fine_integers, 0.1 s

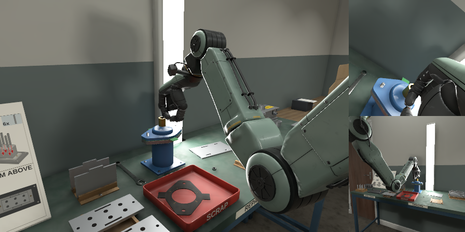R 695 88 180, 2 2 -100, 96 27 3, 0, tips 22 42 129, 24 69 131, 8 54 76, -13 51 67. Base. Camera 54 292 396, 91 -30 -28, -32 -95 0
69507,8814,17997,18864,25024,478,0,2198,4228,12856,2429,6911,13081,812,5364,7574,-1338,5142,6742,0,0,0

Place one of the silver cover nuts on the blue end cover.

71762,12752,17386,18017,25717,597,0,2332,5070,12485,2574,6163,12697,815,5286,7637,-1334,5103,6764,-12,0,0
